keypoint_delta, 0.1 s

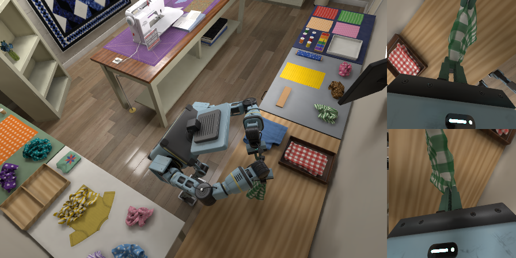R 311 1236 471, 26 96 10, 96 -26 0, 4. L 309 1239 600, 26 89 -38, -96 26 -6, 11. Base. Camera 1576, -6 82 56, 100 8 0

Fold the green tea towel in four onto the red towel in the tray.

R496500497511499497518494490 L519499492507498499496498492
